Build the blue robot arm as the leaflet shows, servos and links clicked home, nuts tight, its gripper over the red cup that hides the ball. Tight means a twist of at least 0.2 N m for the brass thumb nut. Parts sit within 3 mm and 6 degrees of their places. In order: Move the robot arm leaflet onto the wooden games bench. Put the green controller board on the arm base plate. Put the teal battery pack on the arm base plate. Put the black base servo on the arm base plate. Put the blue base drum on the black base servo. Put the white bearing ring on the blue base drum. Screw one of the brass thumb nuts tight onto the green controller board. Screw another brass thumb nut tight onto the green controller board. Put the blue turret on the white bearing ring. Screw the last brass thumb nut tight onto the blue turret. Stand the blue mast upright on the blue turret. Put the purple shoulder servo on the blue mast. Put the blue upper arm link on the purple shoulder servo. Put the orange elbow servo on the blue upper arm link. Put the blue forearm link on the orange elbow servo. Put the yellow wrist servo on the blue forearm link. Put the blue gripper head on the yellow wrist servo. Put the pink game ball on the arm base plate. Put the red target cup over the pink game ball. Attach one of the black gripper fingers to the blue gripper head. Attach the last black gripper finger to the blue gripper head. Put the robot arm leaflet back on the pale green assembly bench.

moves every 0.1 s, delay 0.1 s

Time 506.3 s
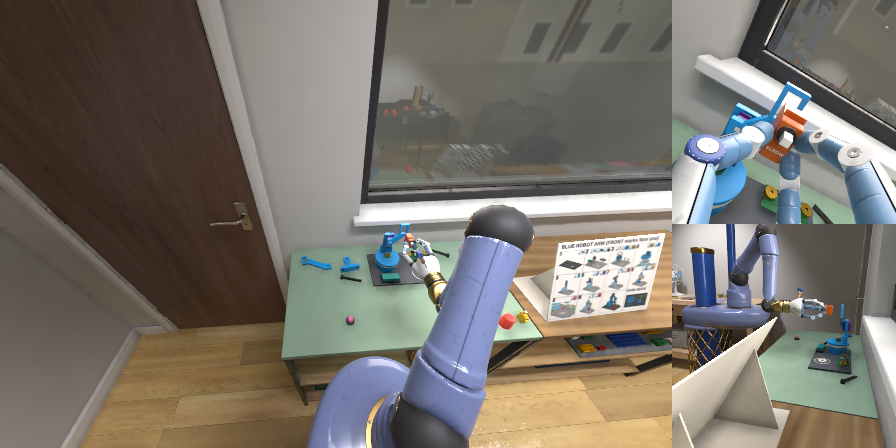C541 R569651392483504598599500517017t500482649i509512647m489512648e570568322

R498500516500503499500
R498500514
R498500511500502499500
R499500508
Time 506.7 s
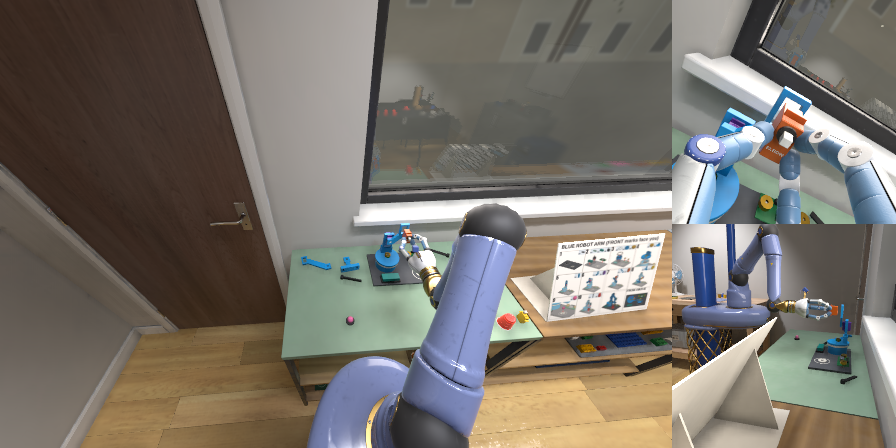C541 R569651399486504599599498514017t500482649i509512647m489512648e568569324

hold
hold
R500500500
hold
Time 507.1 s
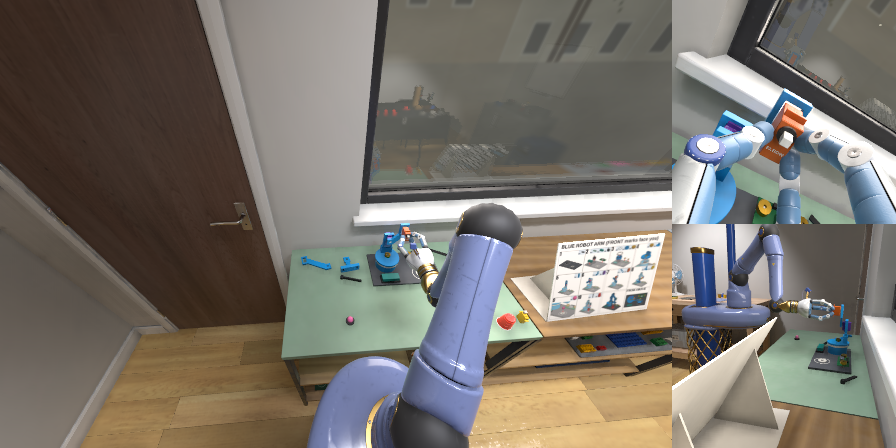C541 R568651401487504599599498513017t500482649i509512647m489512648e567569324

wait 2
R500499500500501499500
R500499501500502499500
hold
R500500502
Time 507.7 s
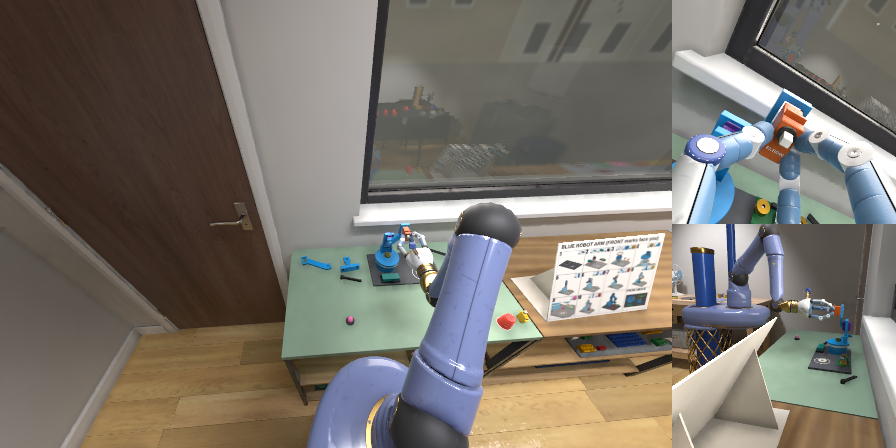C541 R568651401489504599599497511017t500482649i509512647m489512648e566569324

R500500503
hold
R500500502
R500500502
